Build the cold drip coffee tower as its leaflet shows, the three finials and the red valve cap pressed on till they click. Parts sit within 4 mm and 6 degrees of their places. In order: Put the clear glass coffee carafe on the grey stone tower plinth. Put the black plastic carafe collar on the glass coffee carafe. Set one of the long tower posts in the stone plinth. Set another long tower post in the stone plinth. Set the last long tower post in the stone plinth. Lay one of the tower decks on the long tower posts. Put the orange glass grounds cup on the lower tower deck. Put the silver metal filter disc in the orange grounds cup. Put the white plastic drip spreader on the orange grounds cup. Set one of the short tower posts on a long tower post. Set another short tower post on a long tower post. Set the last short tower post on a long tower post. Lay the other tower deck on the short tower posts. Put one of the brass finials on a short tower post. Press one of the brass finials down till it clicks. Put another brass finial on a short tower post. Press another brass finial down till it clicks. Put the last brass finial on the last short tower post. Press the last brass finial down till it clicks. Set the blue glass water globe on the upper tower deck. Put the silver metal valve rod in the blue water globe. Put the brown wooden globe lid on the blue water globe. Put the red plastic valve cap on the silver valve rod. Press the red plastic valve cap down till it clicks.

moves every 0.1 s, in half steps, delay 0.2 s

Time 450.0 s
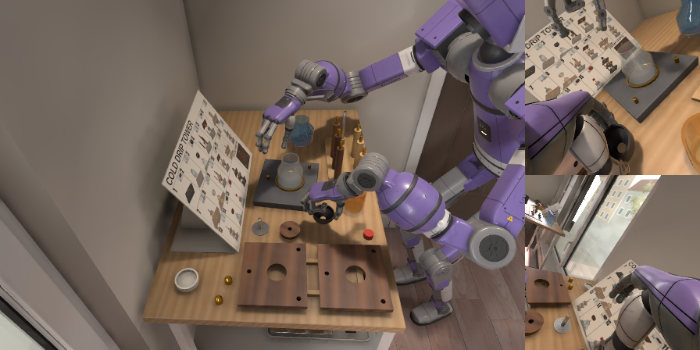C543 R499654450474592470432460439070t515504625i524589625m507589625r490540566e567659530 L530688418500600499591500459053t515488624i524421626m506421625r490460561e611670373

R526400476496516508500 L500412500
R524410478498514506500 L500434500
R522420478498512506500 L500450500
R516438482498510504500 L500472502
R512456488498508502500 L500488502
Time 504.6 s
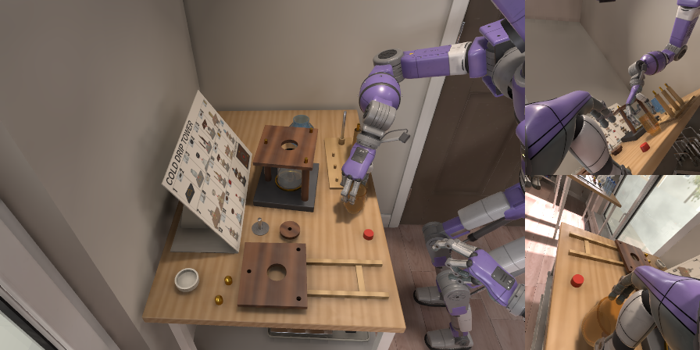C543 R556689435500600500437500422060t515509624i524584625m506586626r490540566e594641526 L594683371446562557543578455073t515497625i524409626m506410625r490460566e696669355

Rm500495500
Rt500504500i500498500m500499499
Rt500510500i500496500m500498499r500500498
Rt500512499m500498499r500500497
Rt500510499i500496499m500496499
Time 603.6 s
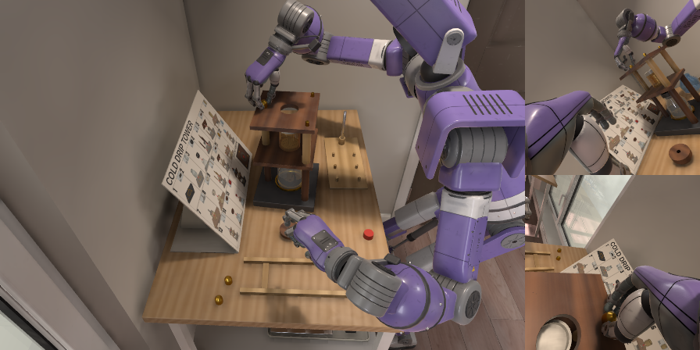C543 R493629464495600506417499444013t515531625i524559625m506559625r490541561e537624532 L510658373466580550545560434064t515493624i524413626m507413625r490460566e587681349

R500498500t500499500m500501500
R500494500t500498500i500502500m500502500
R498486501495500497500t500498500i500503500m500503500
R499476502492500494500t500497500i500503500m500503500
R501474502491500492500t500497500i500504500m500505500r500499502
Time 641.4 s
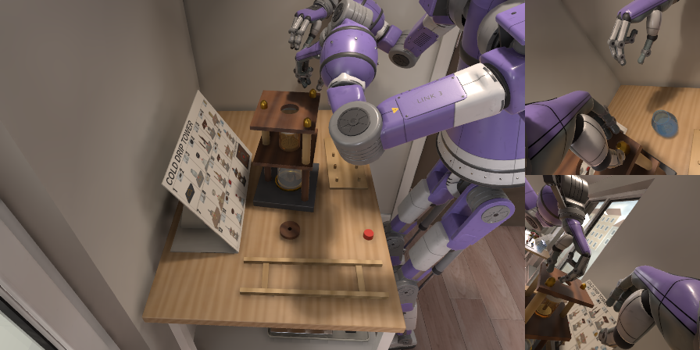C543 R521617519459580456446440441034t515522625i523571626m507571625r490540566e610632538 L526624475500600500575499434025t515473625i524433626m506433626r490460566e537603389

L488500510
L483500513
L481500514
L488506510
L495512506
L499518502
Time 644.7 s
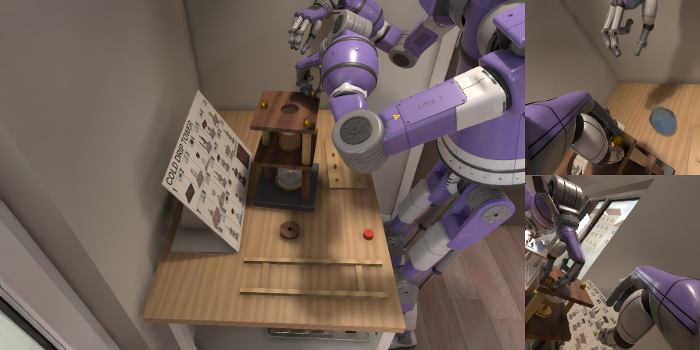C543 R521617519459580456446440441034t515522625i523571626m507571625r490540566e610632538 L527630475500600500575500434013t515468625i524439626m506441626r490460566e539606387

L500498500i499507498m499505498r500500497
L501492502e494488502
L501490504r500500497
Li498508497r500500497
Lt502487496m500505497
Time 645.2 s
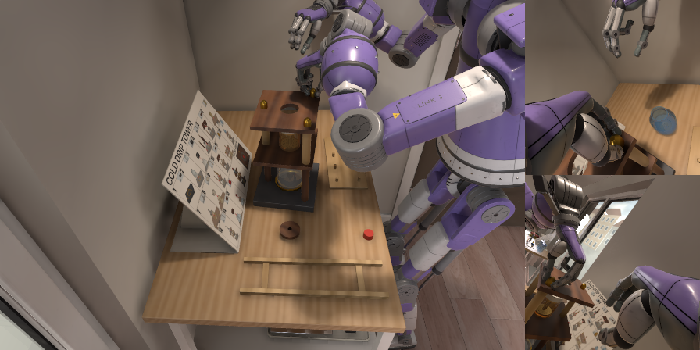C543 R521617519459580456446440441034t515522625i523571626m507571625r490540566e610632538 L527629475500600500575500434011t515466624i525439626m506441625r490460561e539606387

Lt502486495i498509497m500506497r500499497
Lt502485495
Le503506503
Lr499499499e517536516
L501498502e536568531
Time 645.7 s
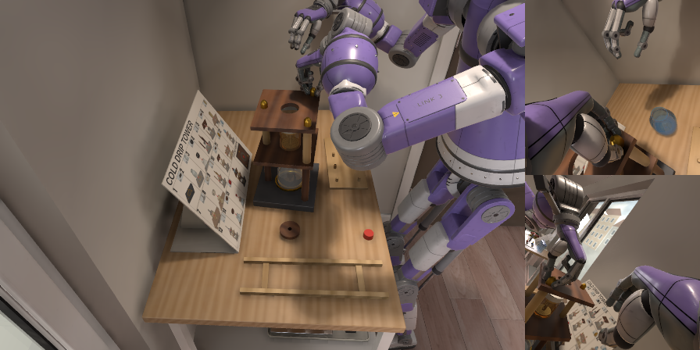C543 R521617519459580456446440441034t515522625i523571626m507571625r490540566e610632538 L527629475500600500575500434011t515466624i524439626m506442625r490459557e538605388

Le548578542
Le554574549
Le560568555
Le563560558
Le564550560
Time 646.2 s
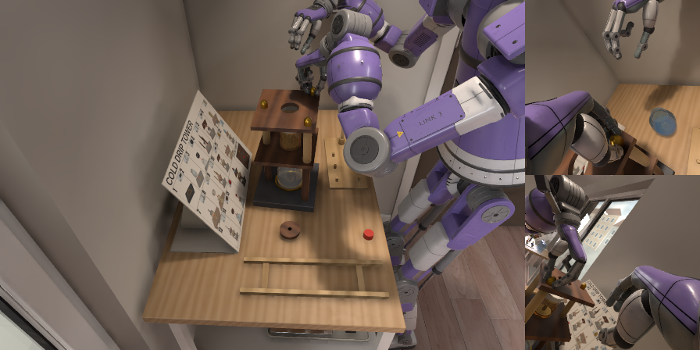C543 R521617519459580456446440441034t515522625i523571626m507571625r490540566e610632538 L527628475501600500575500434011t515466624i524439626m506442625r489458556e548621396

Le565542564
Le568532567
Le554520555
hold
L499500498
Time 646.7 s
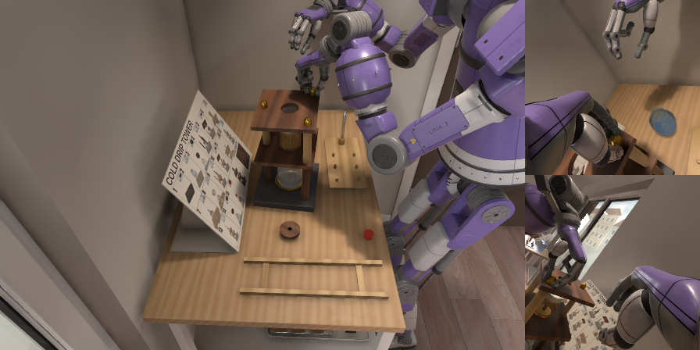C543 R521617519459580456446440441034t515522625i523571626m507571625r490540566e610632538 L527628475501600500575500434011t515466624i524439626m506442625r489458556e566634413

hold
hold
hold
R499512498503502497500t500498500i500503500m500503500 L501504502t501490497i498507498m500504499r500499500
R501528496508504491500t500492500i500509500m500509500 L500508500t500497499i500502499m500501499r500499500e497502490
R500546494514506485500t500487500i500514500m500514500 Lt500501500i500499500m500499500r500501500e490498486
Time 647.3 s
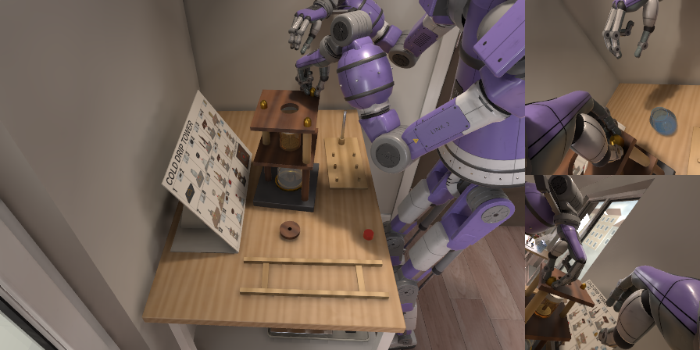C543 R521617519459580456446440441034t515522625i523571626m507571625r490540566e610632538 L527629475500600500575500434011t515466624i524439626m506442625r489458556e569635415

R500560492517508480500t500484500i500515500m500515500 L502498499t500501500i500499500m500499500r500501500e486496488
R502572491520510477500 L500496500t500502500i500498500m500498500e485494490
R501580489524510474500 L500492500t500502500i500498500m500498500e483492491
R501584489525512472500 L500476500t500506500i500494500m500493500r500500502e473482493
R501584489524512474500 L500460500t500509500i500492500m500490500r500501505e461470495
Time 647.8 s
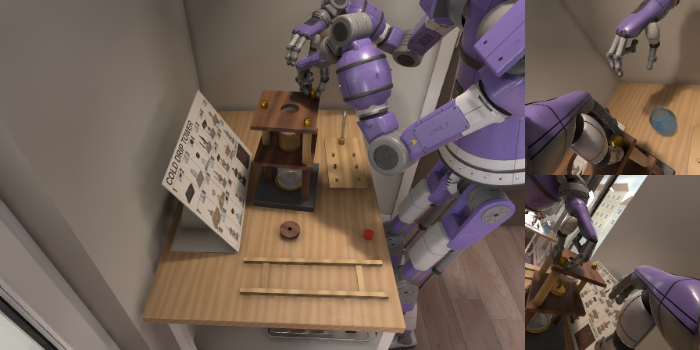C543 R521631518469590469435457438067t515506625i523588626m507588625r490540566e614632539 L527629475500600500575500434015t515469625i524437626m506440625r489458556e566634413

R501584489522510475500 L501446496t500507500r501502506e450458492
R499584490524510474500 L498436488501500502500r501502506e444452486
R500574492521510479500 L494440473503500503500i499499500r500501505e447456468
R500564492514508485500 L491452455506500505500e452464445
R500548494508504491500 L486472433508500506500e464476413
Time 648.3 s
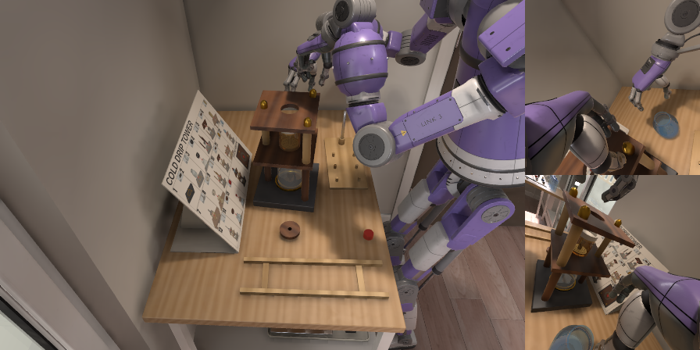C543 R522655516492599493421489439071t515504625i523589626m507589625r490540566e613631539 L527617474499600500575500434033t515477624i524429626m506430625r490460562e555625410

R499534498 L484492417509502508500e477486380
R500518500 L480506406510502512500e495488351
L480516399512502511500e524500349
L481520395511502509500e553516361
L479522394512502511500
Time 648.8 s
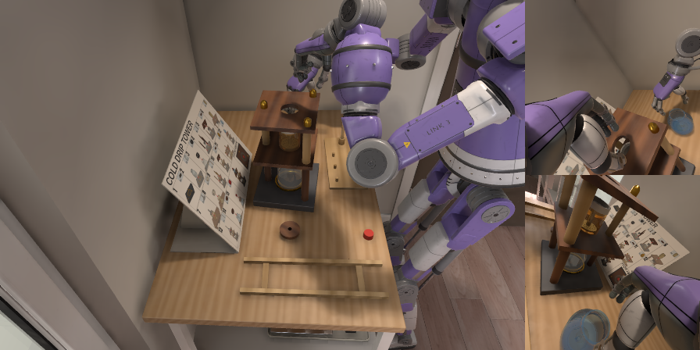C543 R522667515500600500419500442071t515504625i523589626m507589625r490540566e613634536 L522611455491599507574511434034t515478624i523429626m506429625r490460565e547619382

R500500500 L480522397512502511500
L480522397512502511500
L482522397512502511500
L486522398512500513500
L498524402512500513500
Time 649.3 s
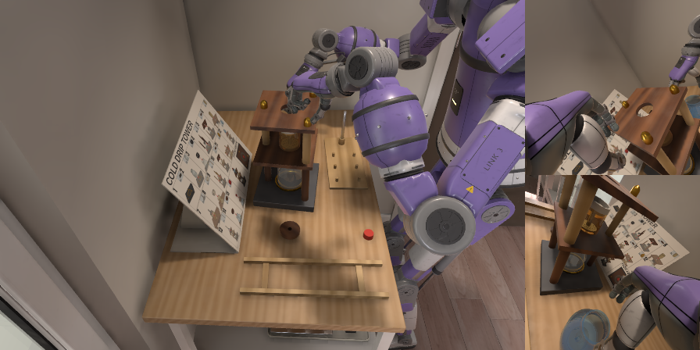C543 R523667515499600500419499442071t515504625i523589626m507589625r490540566e613634536 L517617427481596519571527434034t515478624i523429626m506429625r490460565e568622348

L509526410513502515500e623490443
L520528419515502514500e624500469
L531530422515502514500e627500485
L542530425515502516500e632504502
L552534430515502516500e629516526
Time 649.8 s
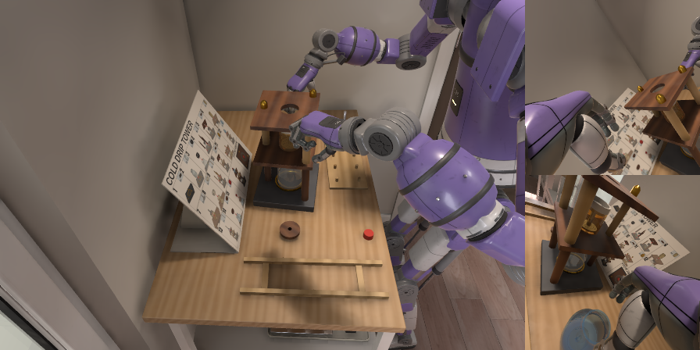C543 R523667515499600500419499442071t515504625i523589626m507589625r490540566e613634536 L517623402469590531565544438034t515478624i523429626m506429625r490460565e600619329

L565536437515502516500e629530553
L577536442517502516500e623538578
L587538447518502518500
L587538455518502518500
L579534464517504514500
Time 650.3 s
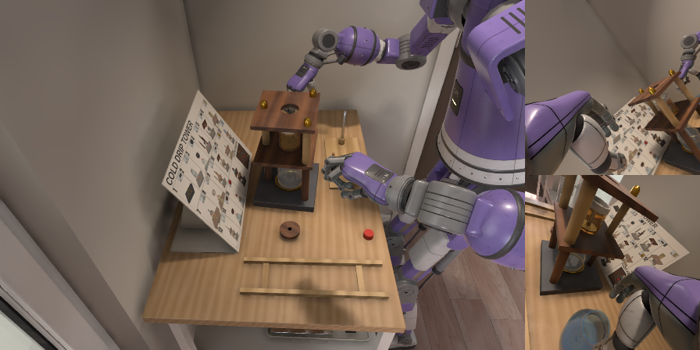C543 R523667515499600500419499442071t515504625i523589626m507589625r490540566e613634536 L532631383456578545555563445034t515478624i523429626m506429625r490460565e636624339

L566528470514504512500
L548522479511504509500
L534516488508504506500
L517510495
L504504501502502499500
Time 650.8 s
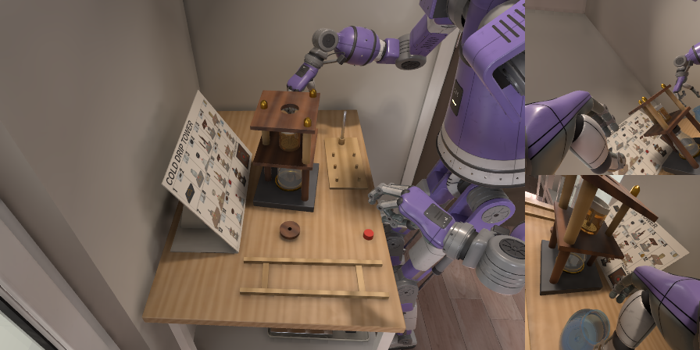C543 R523667515499600500419499442071t515504625i523589626m507589625r490540566e613634536 L551638373446564555544577453034t515478624i523429626m506429625r490460565e653629359

hold
L501500502
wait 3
L501500502
hold
hold
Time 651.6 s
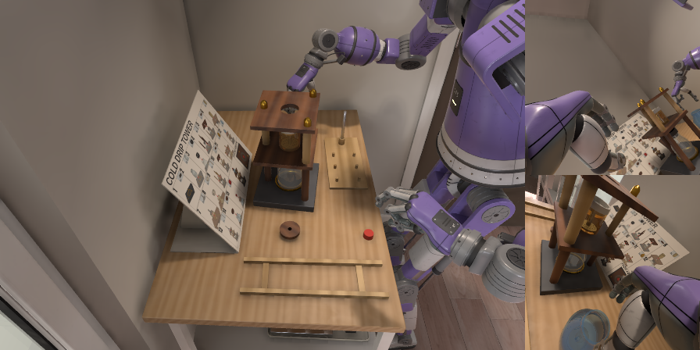C543 R522667515499600500419500442071t515504625i523589626m507589625r490540566e613634536 L554639372446562557542578455034t515478624i523429626m506429625r490460565e654629361

hold
R500516500
R502534499
R502546499499500498500
R501548498
R499538498
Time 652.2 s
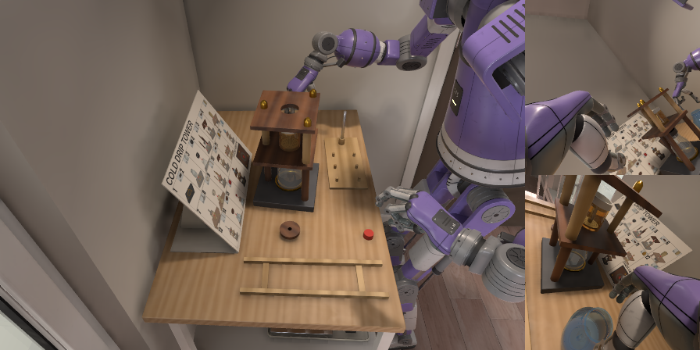C543 R523671515500600500419500442071t515504625i523589626m507589625r490540566e613634535 L554639372446562557542578455034t515478624i523429626m506429625r490460565e654629361

R500528500
R500514500
R502506499
hold
hold
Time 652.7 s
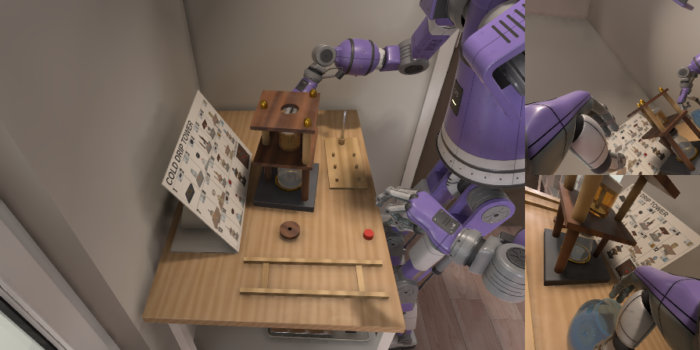C543 R523680515500600500419500442071t515504625i523589626m507589625r490540566e614636533 L554639372446562557542578455034t515478624i523429626m506429625r490460565e654629361

Rt500502500i500499500m500497500
Rt500504500i500497500m500495500
Rt500504500m500495500
Rt500504500i500497500m500495500
Rt500504500i500497500m500495500
Rt500504500i500496500m500495500
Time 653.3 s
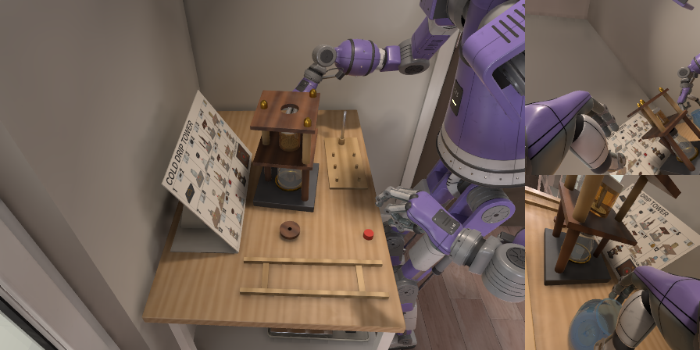C543 R523680515500600500419500442063t515507625i523587626m507585625r490540566e614636533 L554639372446562557542578455034t515478624i523429626m506429625r490460565e654629361

Rt500504500m500495500
Rt500504500i500496500m500495500
Rt500504500i500496500m500500499
Rt500499500i500496500m500501500
Ri500495500
Rt500503500i500499500m500497500
Rt500509499i500497499m500495499r500500498
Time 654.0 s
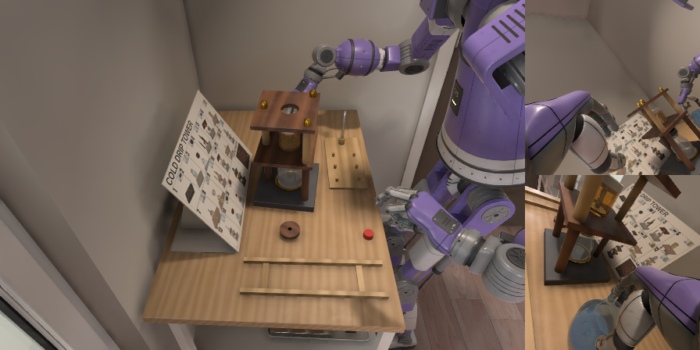C543 R523680515500600500419500442053t515512625i523580626m507580625r490540566e614636533 L554639372446562557542578455034t515478624i523429626m506429625r490460565e654629361

Rt501513499i500496499m500493499r500500497
Ri500494499
Rt501512499i499493500m500492499r500500497
R500496500r500500497
R500482500i499493499
R500462500m500493498r500501497
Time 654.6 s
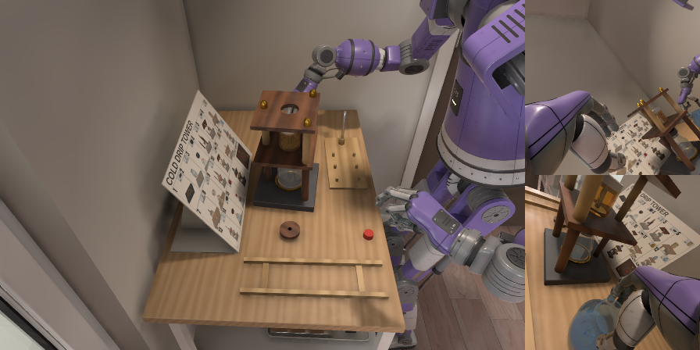C543 R523680515500600500419500442050t515513624i524579625m507579626r490540562e614636533 L554639372446562557542578455034t515478624i523429626m506429625r490460565e654629361

R500440500
R500420500
R498404501i500495499m500494498r500501498e481480520
R498396501e473478521
R499394498
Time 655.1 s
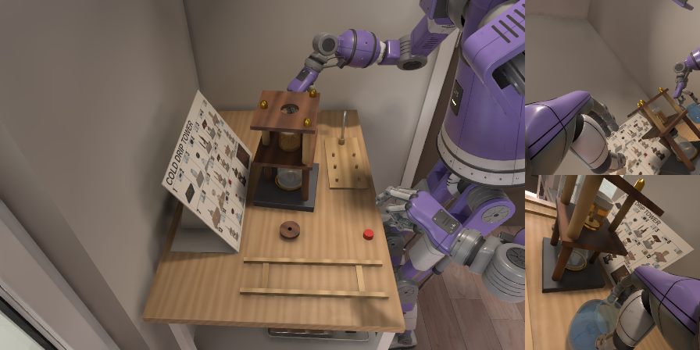C543 R523668515500600500419500442050t515513625i524578625m507578625r490541558e613633537 L554639373446562557542578455034t515478624i523429626m506429625r490460565e654629361

R500392500r500501498
R499392498
R497394497
R494396495
R493396492499502498500e439460514
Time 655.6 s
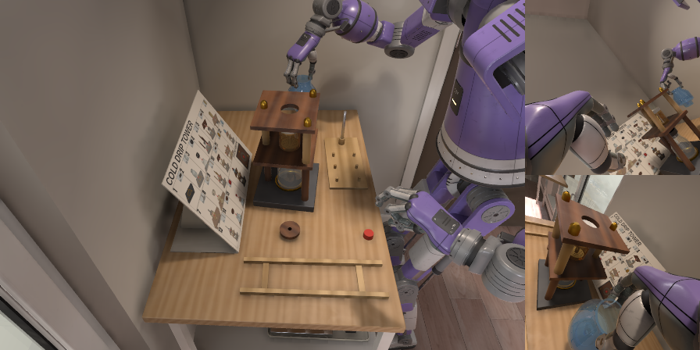C543 R523639515500600500419500442050t515513625i524578625m507578625r490543556e604625544 L554639373446562557542578455034t515478624i523429626m506429625r490460565e654629361

R491402478e440450516
R489414462e445444518
R485428442500502500500e442446509
R482442424e434456495
R478450411e428460482
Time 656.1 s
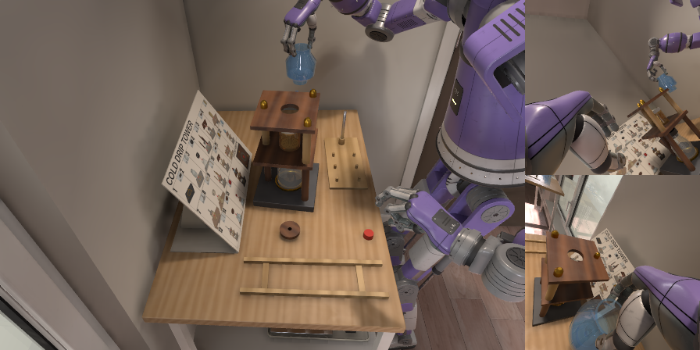C543 R521614511501600500418501443050t515513625i524578625m507578625r490543555e589612549 L554639373446562557542578455034t515478624i523429626m506429625r490460565e654629361

R476460407498500501500e427466472
R478458404e427460465
R478460406e429460458
R480460406499502502500e432456455
R481468410e441458455
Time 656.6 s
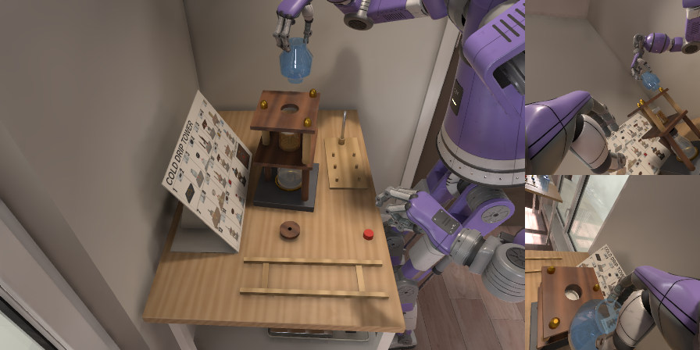C543 R515599486501600501417501444050t515513625i524578625m507578625r490543555e569600543 L554639372446562557542578455034t515478624i523429626m506429625r490460565e654629361

R484488425e456478459
R487510441
R491532463
R496542480
R500540492
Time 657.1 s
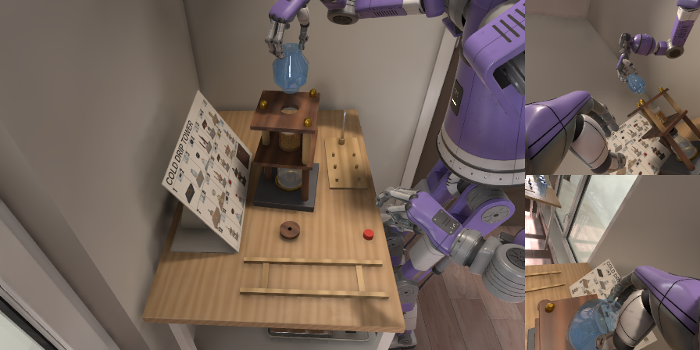C543 R510595464500600501417501444050t515513625i524578625m507578625r490543555e554593531 L554639372446562557542578455034t515478624i523429626m506429625r490460565e654629361

R499532498
R500516500
R501502502
hold
R500498500
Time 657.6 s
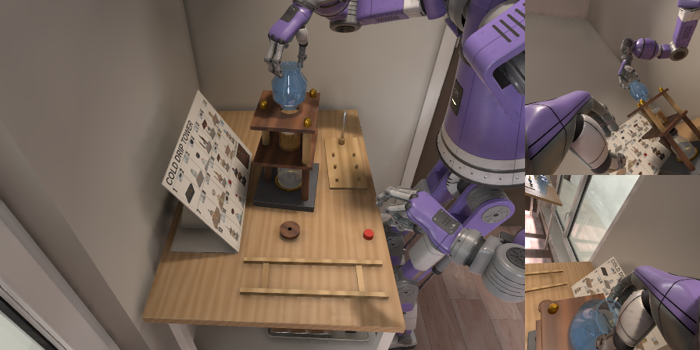C543 R510604461500600500417500444050t515513625i524578625m507578625r490543555e556598530 L554639373446562557542578455034t515478624i523429626m506429625r490460565e654629361

R500500500
R500506500501500498500
R500512500
R500516500
R500516500
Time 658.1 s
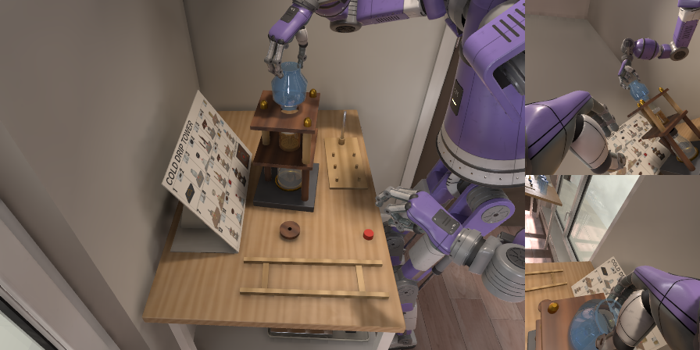C543 R510605461501600500417501444050t515513625i524578625m507578625r490543555e556598530 L554639372446562557542578455034t515478624i523429626m506429625r490460565e654629361

R500516500
R502518499
R502518499
R500514500
R500506500
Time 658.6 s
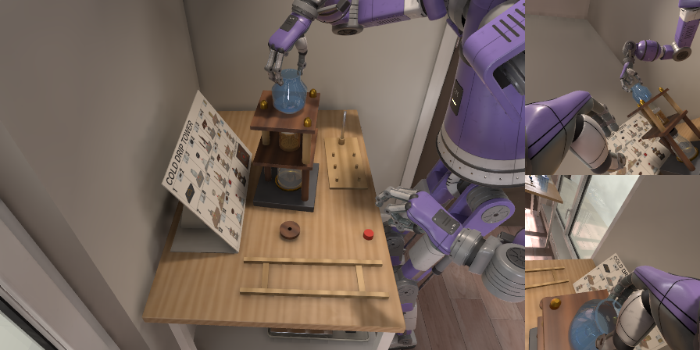C543 R510610461501600501417501444050t515513625i524578625m507578625r490543555e558601531 L554639372446562557542578455034t515478624i523429626m506429625r490460565e654629361

hold
R500502500499500498500
hold
hold
Rt500510499i499496500m500496499
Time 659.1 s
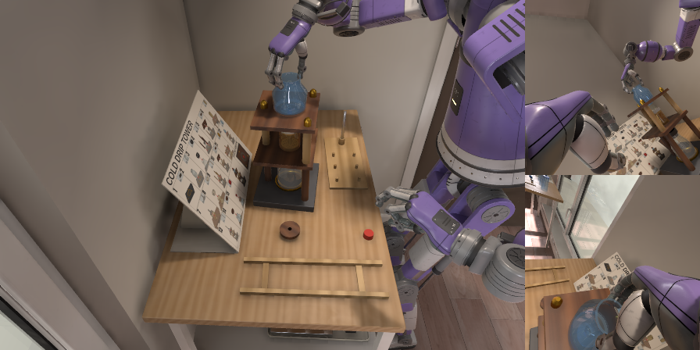C543 R510611461501600501417501444050t515513625i524578625m507578625r490543555e558602531 L554639372446562557542578455034t515478624i523429626m506429625r490460565e654629361

R500500500t500503500i500499500m500498500
R500498500t500499500i500501500m500501500
Rt500498500i500501500m500501500
R500496500t500498500i500502500m500502500
R500494500t500498500i500502500m500502500
R500482500t500495500i500506500m500506500r500499502
R500470500t500493500i500509500m500509500r500499505
R496466507r500498508
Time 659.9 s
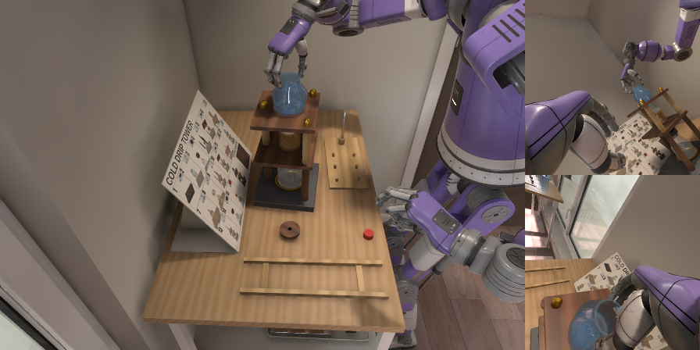C543 R510610461502600500417502444056t515510625i524582625m507581625r490543555e558602531 L554639372446562557542578455034t515478624i523429626m506429625r490460565e654629361

R493474519499498498500r500498507
R485494542500496500500r500499505
R477516563500496500500
R470530582500494500500i499500500r500500502
R467532591500494500500
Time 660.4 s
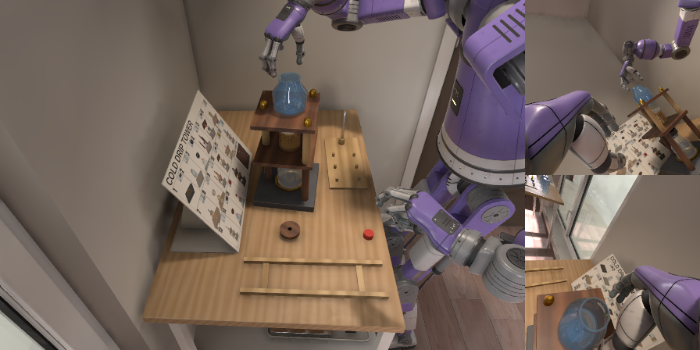C543 R507605468502600500418502443071t515504625i524590625m507589625r490540565e558598533 L554639372446562557542578455034t515478624i523429626m506429625r490460565e654629361

R466534596500494500500
R465532594500494500500
R465534594501494502500
R465534594501492502500
R465534594500492500500
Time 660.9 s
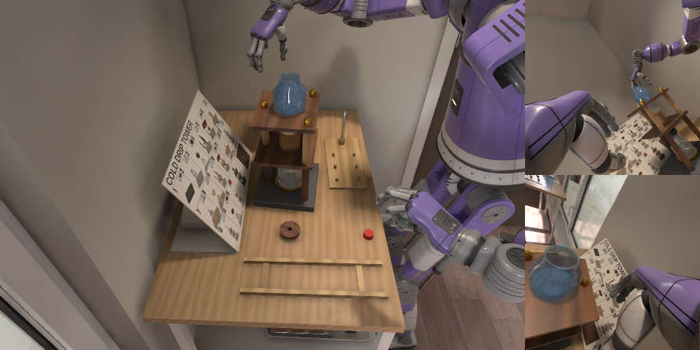C543 R498614493502600500422502438071t515503625i523590625m507590625r490540566e569600543 L554639372446562557542578455034t515478624i523429626m506429625r490460565e654629361

R465534594500494500500
R465534592501494502500
R467532591501494502500
R471528579502494501500
R474522566502496501500
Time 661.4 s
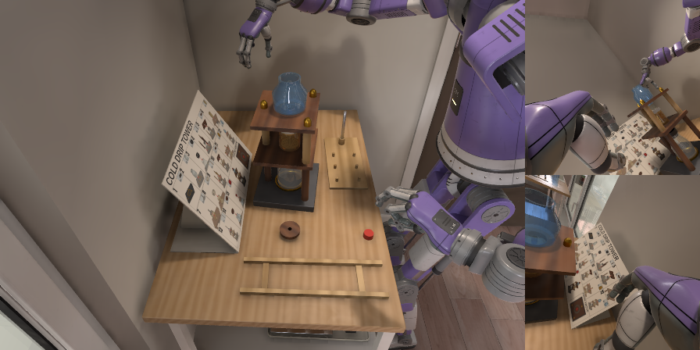C543 R488624519502600499426501433071t515503625i523590625m507590625r490540566e572599546 L554639372446562557542578455034t515478624i523429626m506429625r490460565e654629361

R481518547
R488512531500498500500
R494506516
hold
R500500500502500501500
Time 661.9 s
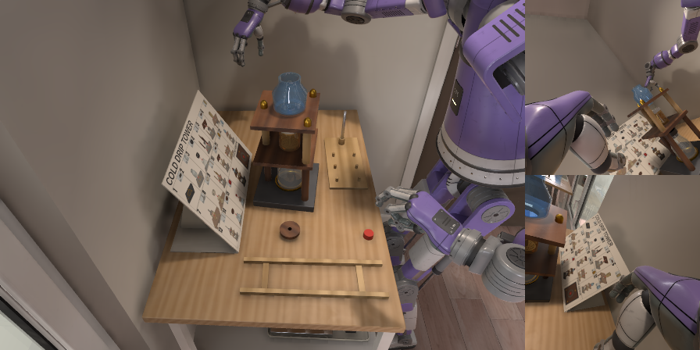C543 R483629533502600499428501430071t515503625i523590625m507590625r490540566e568597544 L554639372446562557542578455034t515478624i523429626m506429625r490460565e654629361

hold
hold
hold
R500498500e496506493
Re491516484
Re488522481
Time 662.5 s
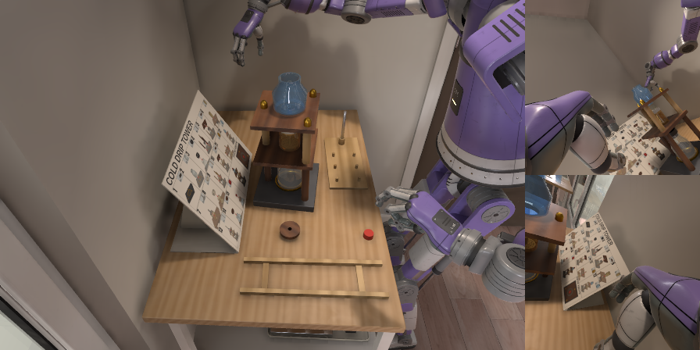C543 R483629533501600500429501430071t515503625i523590625m507590625r490540566e568597544 L554639372446562557542578455034t515478624i523429626m506429625r490460565e654629361

Re487524479
Re487520479
R500500500
hold
hold
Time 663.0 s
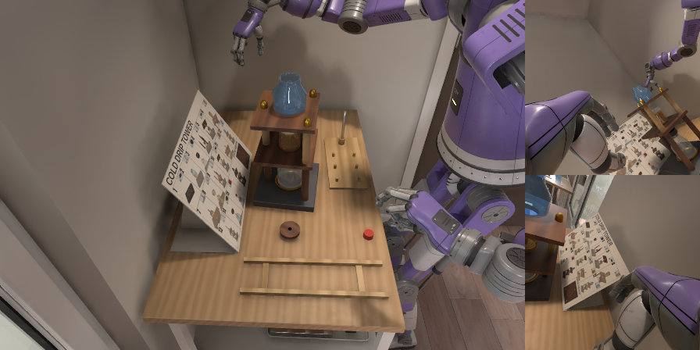C543 R483629533501600500428501430071t515503625i523590625m507590625r490540566e565602539 L554639372446562557542578455034t515478624i523429626m506429625r490460565e654629361

hold
R515504495t500504500i500494500m500495500
R535512490500498500500t500509500i500489500m500490500
R554518484t500511500i500487500m500488500
R566522483500498500500t500511500i500488500m500488500
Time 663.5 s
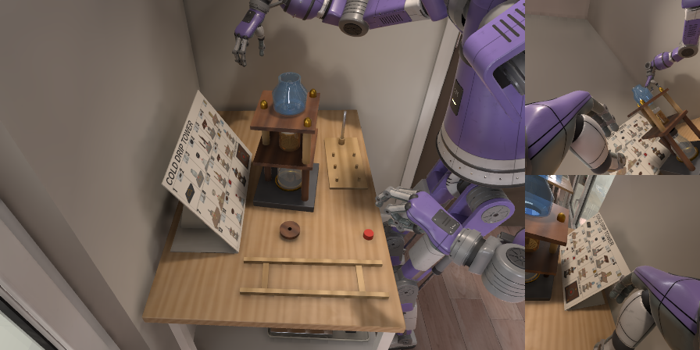C543 R485630533501600500429501430066t515505625i523587625m507587625r490540566e566604539 L554639372446562557542578455034t515478624i523429626m506429625r490460565e654629361

R579528477499496498500t500510500i500488500m500488500e573546520
R588530474498496499500t500510500i500490500m500489500
R594532472498496499500t500510500i500496500m500495500
R596532473500494500500t500500499
R596532473t500504499i500496500m499496499r500500499
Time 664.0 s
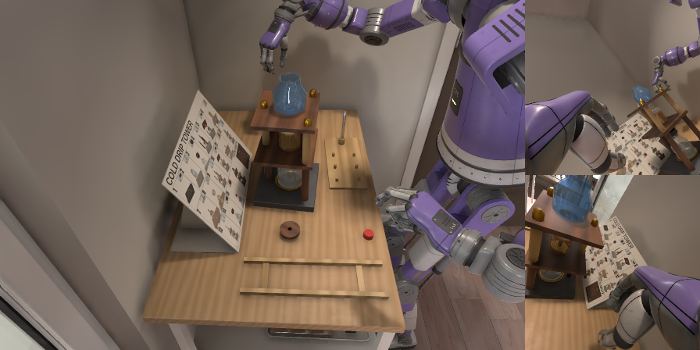C543 R505636527500600500431501428031t516522625i523568625m507568625r490540566e585615545 L554639372446562557542578455034t515478624i523429626m506429625r490460565e654629361

R596532471498496499500t499503500i500498500m500498500r500500501
R596534471498496499500t500505500i500499500m500499500r500500499e594520499
R592532473499496498500t499500500r500500501e591520490
R594532472499496498500t500501500e593516483
R593532475499496498500e593514476
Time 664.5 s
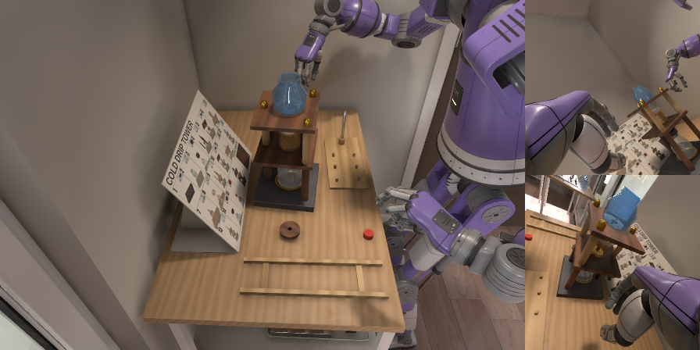C543 R532645519500600500433500425023t515527624i523566625m506566625r490540566e612621548 L554639372446562557542578455034t515478624i523429626m506429625r490460565e654629361

R589532476499496498500t500501500
R577528477499496498500
R559528482
R538528489500498500500
R519528494
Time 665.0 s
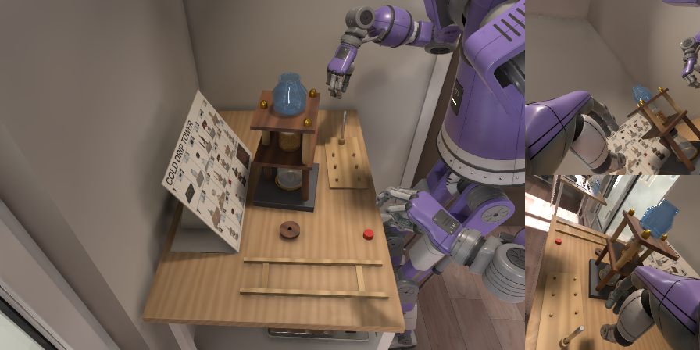C543 R556654512500600500436500423024t515528624i523566625m506566625r490540567e637625542 L554639372446562557542579455034t515478624i523429626m506429625r490460565e654629361

R506528498
R500518500
hold
hold
hold
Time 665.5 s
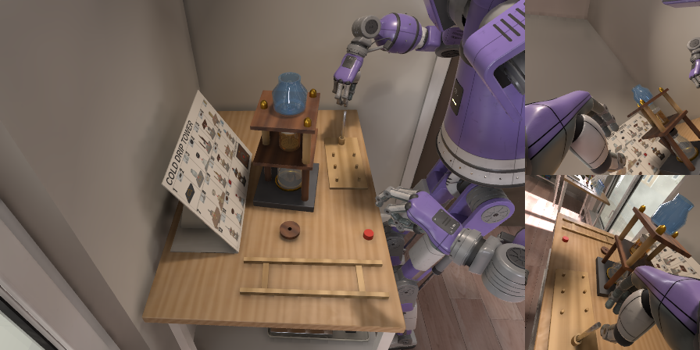C543 R559660511500600500437500423023t515528624i523566625m506566625r490540567e644626537 L554639372446562557542578455034t515478624i523429626m506429625r490460565e654629361

R500516500
R500534500
R500544500
R500546500
R500538500
R500528500500498500500e501510489
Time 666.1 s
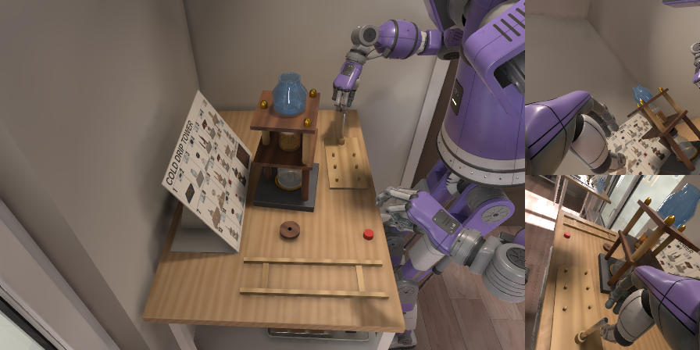C543 R559667511500600500437500423023t515528624i523566625m506566625r490540567e645627536 L554639372446562557542578455034t515478624i523429626m506429625r490460565e654629361

R500514500
R500504500500500500500
hold
hold
Rt500502500i500498500m500497500
Rt500504500i500496500m500495500
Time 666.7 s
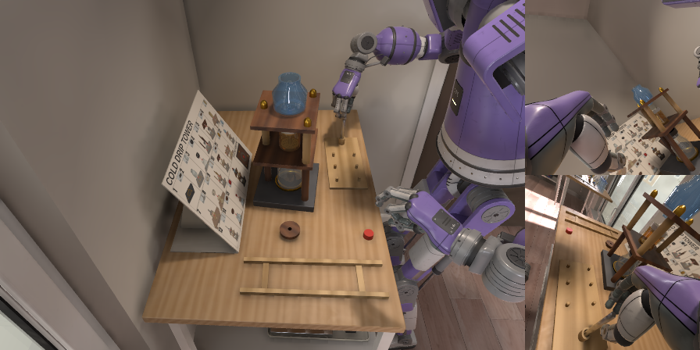C543 R559672511500600500437500422023t515528624i523566625m506566625r490540567e645629533 L554639372446562557542578455034t515478624i523429626m506429625r490460565e654629361

Rt500504500i500496500
Rt500504500i500495500m500495500
Rt500504500i500495500m500495500
Rt500504500i500495500m500495500
Rt500504500i500495500m500495500
Rt500504500i500495500m500495500
